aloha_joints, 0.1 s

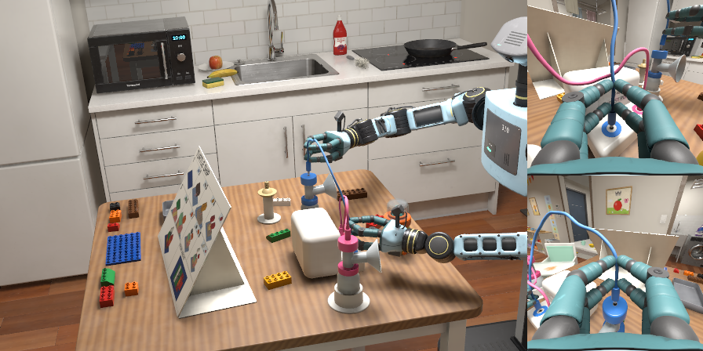R joints 69 34 -65 97 9 -29 149, 672 -13 238, 85 52 1, 52 -85 5, 0, tips 18 -6 132, 19 10 132, -19 11 130, -19 -8 130. L joints 46 69 -62 101 -146 -14 -50, 614 220 112, 78 -63 2, -63 -78 4, 0, tips 19 6 133, 19 -11 133, -19 -13 131, -19 5 131. Torso joints 606. Base. Camera 995 1586 880, -11 -91 -40, -99 14 -6
[0.808, 1.202, -1.074, 1.766, -2.551, -0.242, -0.864, 0.00, 0.019, 0.006, 0.133, 0.019, -0.011, 0.133, -0.019, -0.013, 0.131, -0.019, 0.005, 0.131, 1.205, 0.585, -1.138, 1.699, 0.152, -0.515, 2.594, 0.00, 0.018, -0.006, 0.132, 0.019, 0.010, 0.132, -0.019, 0.011, 0.130, -0.019, -0.008, 0.130, 0.606, 0.000, 0.000, 0.000]

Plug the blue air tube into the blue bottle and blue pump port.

[0.787, 1.193, -1.067, 1.757, -2.546, -0.252, -0.882, 0.01, 0.019, -0.004, 0.128, 0.019, 0.003, 0.127, -0.019, -0.005, 0.128, -0.019, -0.003, 0.127, 1.183, 0.580, -1.130, 1.695, 0.133, -0.507, 2.595, 0.00, 0.018, 0.002, 0.128, 0.019, -0.001, 0.127, -0.019, 0.005, 0.128, -0.019, -0.003, 0.128, 0.606, 0.000, 0.000, 0.000]
